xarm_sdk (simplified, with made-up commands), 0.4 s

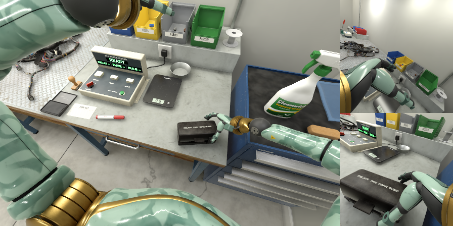R 438 -61 65, -26 49 -83, 95 28 -14, 81, tips 13 -20 98, 18 97 100, 3 96 102. L 463 154 470, 78 -44 -45, -46 -88 6, 81, tips 13 10 103, 18 -89 104, 3 -89 105. Camera 125 20 597, 54 15 -83, 27 -96 0
right.set_servo_cartesian([438.3, -61.0, 64.8, -170.7, -32.4, 101.3])
right.set_gripper_position(850)
right.move_thumb(12.6, -19.9, 98.3)
right.move_index(18.1, 96.8, 100.1)
right.move_middle(3.4, 95.6, 101.9)
left.set_servo_cartesian([463.3, 153.9, 469.9, 172.0, -63.0, -20.5])
left.set_gripper_position(850)
left.move_thumb(12.7, 10.3, 103.3)
left.move_index(17.8, -89.0, 104.3)
left.move_middle(3.4, -89.5, 105.3)

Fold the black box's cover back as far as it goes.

right.set_servo_cartesian([440.8, -62.4, 70.2, -176.9, -32.3, 104.2])
right.move_thumb(12.6, -16.9, 99.3)
right.move_index(18.0, 95.3, 100.6)
right.move_middle(3.4, 96.5, 101.4)
left.set_servo_cartesian([462.6, 153.6, 470.2, 172.1, -63.1, -20.6])
